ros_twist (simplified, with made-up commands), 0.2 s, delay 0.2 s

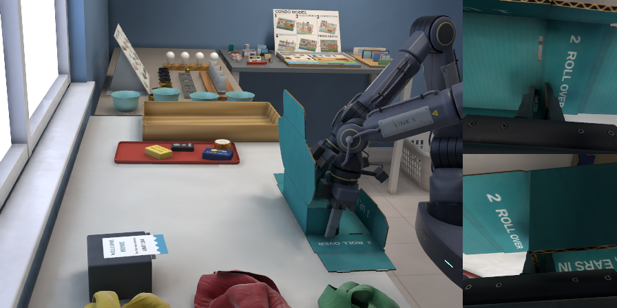R 514 -117 25, 57 1 -82, -1 100 0, 2. L 515 115 16, 15 0 -99, 2 100 0, 16. Base. Camera 919 1252 596, -14 -93 -33, -99 14 4

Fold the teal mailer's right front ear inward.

right_twist: {linear: {x: 0.000, y: 0.000, z: 0.000}, angular: {x: 0.00, y: 0.00, z: 0.00}}
right_gripper: {position: 0.000}
left_twist: {linear: {x: 0.005, y: -0.110, z: 0.048}, angular: {x: 0.01, y: -0.40, z: 0.03}}
left_gripper: {position: 0.041}
cmd_vel: {linear: {x: 0.000, y: 0.000}, angular: {z: 0.00}}
